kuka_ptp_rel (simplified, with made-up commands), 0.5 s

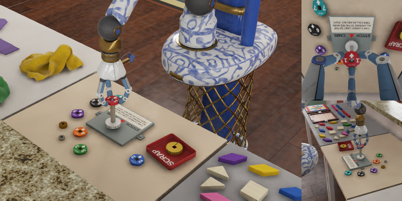R joints -6 33 -7 104 6 42 -64, 524 8 128, 1 0 -100, 49 87 1, 42, tips 0 -29 146, 25 14 146, -25 14 146. Torso joints 489. Base. Camera 1387 925 980, -62 -54 -56, -66 75 2

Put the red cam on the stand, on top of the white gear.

PTP_REL {A1 0.19, A2 1.25, A3 0.26, A4 0.22, A5 0.14, A6 -1.48, A7 -0.11}
GRIP(27.1)
SET_index({index_x 0.0, index_y 1.8, index_z 0.3})
